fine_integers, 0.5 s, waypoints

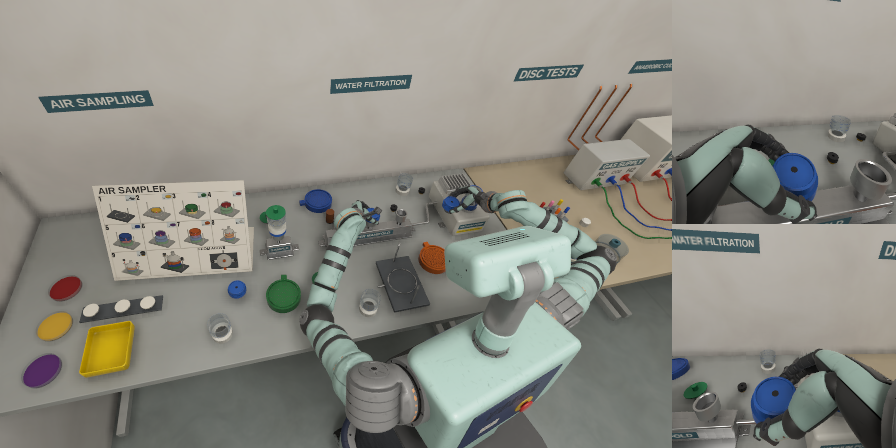R 496 -320 188, 41 55 -73, 80 -60 0, 50, tips 12 4 105, 17 66 106, 4 66 105. L 613 -89 115, -2 -73 -69, -100 3 0, 54, tips 13 0 105, 17 -67 106, 4 -67 105. Base. Camera -49 428 996, 57 -33 -75, -44 -89 6
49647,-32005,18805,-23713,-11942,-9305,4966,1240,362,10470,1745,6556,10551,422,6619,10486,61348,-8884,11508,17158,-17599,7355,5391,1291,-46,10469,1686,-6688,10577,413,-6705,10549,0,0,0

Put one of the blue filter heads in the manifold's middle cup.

53544,-26908,16726,-23552,-12037,-9321,3467,1349,1762,10463,1765,5666,10430,447,6204,10391,60660,-1358,15429,18396,-16651,7841,6899,1231,349,10471,1688,-7842,10585,412,-7868,10549,13,-8,0
